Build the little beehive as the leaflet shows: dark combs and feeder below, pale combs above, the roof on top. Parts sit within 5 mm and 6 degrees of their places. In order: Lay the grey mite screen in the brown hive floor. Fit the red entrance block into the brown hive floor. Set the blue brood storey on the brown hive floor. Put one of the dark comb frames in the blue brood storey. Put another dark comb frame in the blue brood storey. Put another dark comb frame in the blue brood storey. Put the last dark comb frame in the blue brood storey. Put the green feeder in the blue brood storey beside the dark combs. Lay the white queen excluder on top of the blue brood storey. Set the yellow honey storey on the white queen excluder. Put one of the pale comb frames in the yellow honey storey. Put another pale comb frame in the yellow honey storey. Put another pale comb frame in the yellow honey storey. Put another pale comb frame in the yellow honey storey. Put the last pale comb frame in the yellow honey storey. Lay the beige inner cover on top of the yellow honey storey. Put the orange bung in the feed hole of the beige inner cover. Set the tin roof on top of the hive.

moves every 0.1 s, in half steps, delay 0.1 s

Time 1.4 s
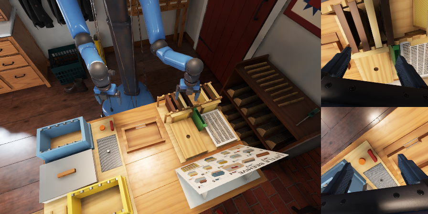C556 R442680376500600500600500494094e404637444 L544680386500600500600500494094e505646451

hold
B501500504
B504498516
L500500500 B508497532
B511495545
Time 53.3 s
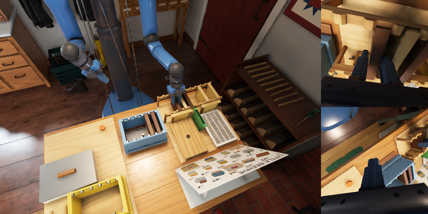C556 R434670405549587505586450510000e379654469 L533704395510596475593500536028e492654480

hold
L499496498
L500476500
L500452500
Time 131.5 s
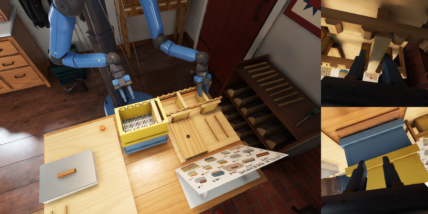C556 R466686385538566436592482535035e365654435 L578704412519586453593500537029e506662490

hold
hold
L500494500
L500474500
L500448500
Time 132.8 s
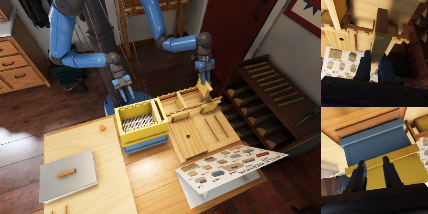C556 R466686385538566436592482535035e365654435 L570671406519586453593500536019e510659483

L417460440
L417460440501502502500
L419458440
L419458440
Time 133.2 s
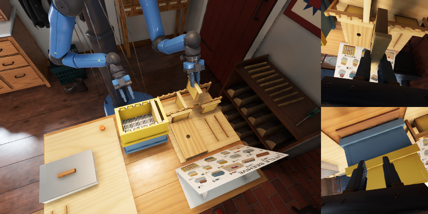C556 R466686385538566436592482535035e365654435 L552662393518587453593500536019e505657475

L419460440
L417460440500502500500
L417458440
L417458440
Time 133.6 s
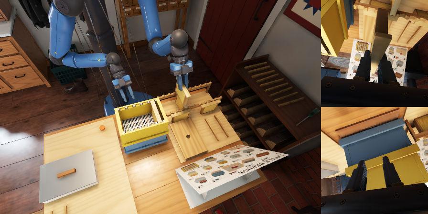C556 R466686385538566436592482535035e365654435 L534653380518587454594499535019e500653464

L419458440
L419460440498502501500
L417460440
L418462442500502500500
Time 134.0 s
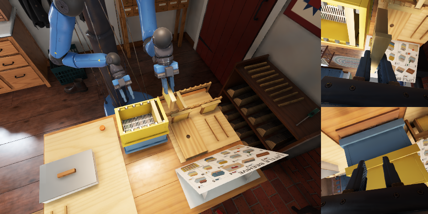C556 R466686385538566436592482535035e365654435 L515644366518587453594500535019e493645452

L420474443
L428490447
L451514462
L474530482
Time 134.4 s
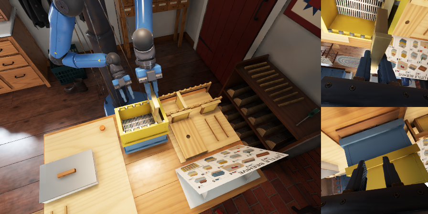C556 R466686385538566436592482535035e365654435 L498638353517587454594499534019e484637443

L492524496
L501508502
hold
hold
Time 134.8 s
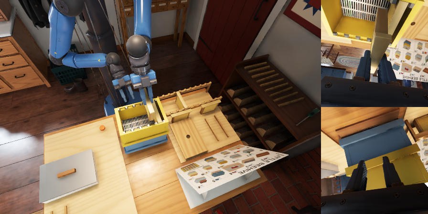C556 R466686385538566436592482535035e365654435 L494643351517587453594500534019e482638444

L499524498498502501500
L501552497
L502578499497502499500
L502592499495500498500
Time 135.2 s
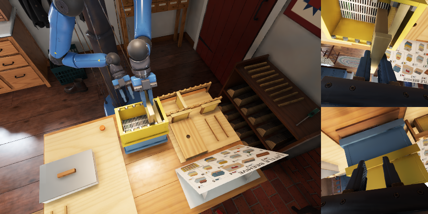C556 R466686385538566436592482535035e365654435 L494648351516586453594500533019e483640446

L500582500496500499500
L498558501
L500532500
L500514500
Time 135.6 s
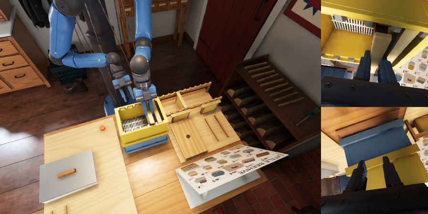C556 R466686385538566436592482535035e365654435 L495666350517585450595500533019e482647453

L499506503
L498502505
L499504504
L501506502503500501500
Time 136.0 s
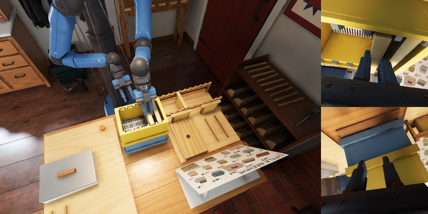C556 R466686385538566436592482535035e365654435 L494668351517585450595500533019e482648454

L500508500504500501500
L499506498
L499504498
hold
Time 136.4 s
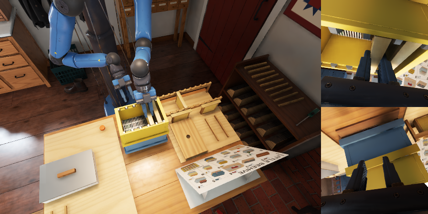C556 R466686385538566436592482535035e365654435 L494670351517586452595500533019e482648454

hold
L501500502501500502510
L501500502501500502508
L500500500
hold
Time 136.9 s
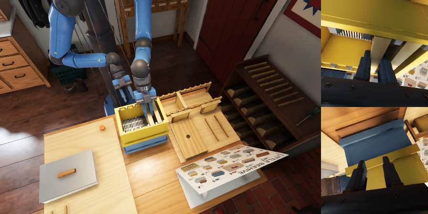C556 R466686385538566436592482535035e365654435 L494670351516586452595501533019e483648454

hold
hold
L500486500
L500462500
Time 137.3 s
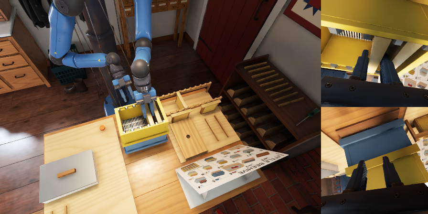C556 R466686385538566436592482535035e365654435 L494670351516586452595501533027e483647454

L504444505499502498500
L509436514499506498500
L524446532499512496500
L545472556497522492500
